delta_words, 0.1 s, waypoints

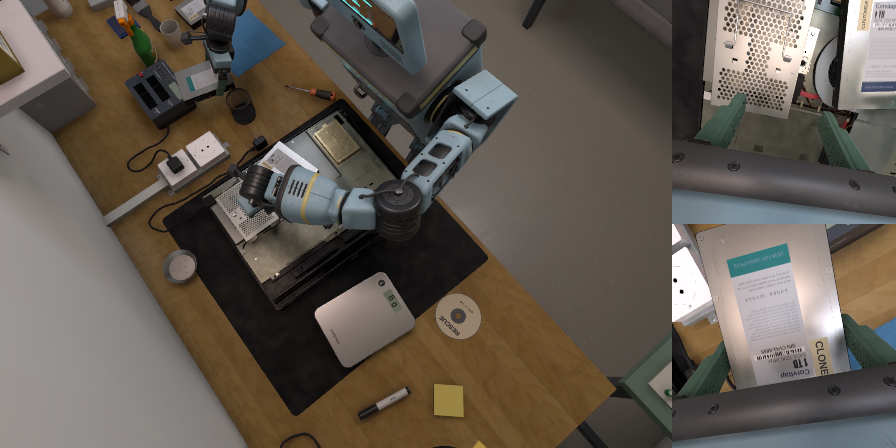R -395 1092 839, -35 93 -13, -38 -1 93, 108. L -218 1079 420, -13 98 16, 79 0 61, 77. Base. Camera 1237, -2 95 32, 100 3 0

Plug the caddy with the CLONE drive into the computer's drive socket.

R left 2 near 19 ccw 9 close 10 L left 9 down 6 near 2 cw 1 B500500500
